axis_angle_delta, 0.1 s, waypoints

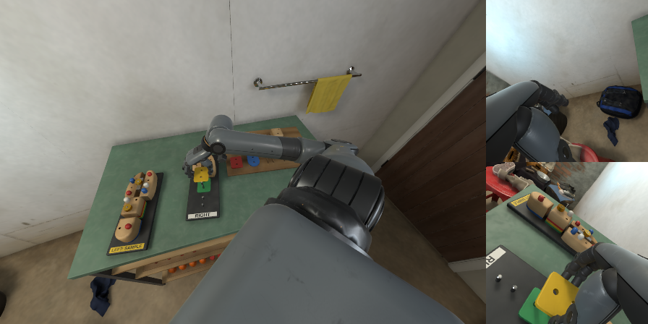R 461 -257 111, -2 -1 -100, 72 70 -2, 51, tips 17 12 123, 27 80 125, 6 80 124, -13 42 57. L 415 444 356, 0 0 -100, -100 0 0, 96, tips 17 13 122, 29 -106 123, 6 -107 125, -18 -107 121. Base. Head -52 50. Camera 98 -60 630, 39 -51 -77, -79 -61 0

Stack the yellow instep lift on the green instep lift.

right position: 0.2 0.3 -0.3; rotation: 0.32 -0.95 -0.05 0.4; gripper: 3.8; thumb: 0.1 1.4 -0.2; index: 0.0 -0.6 0.0; middle: 0.0 -0.5 -0.1; ring: 0.0 0.0 0.0
left position: 0.0 -0.1 0.0
base: 0.0 0.0 0.0
head: 0.5 -0.1
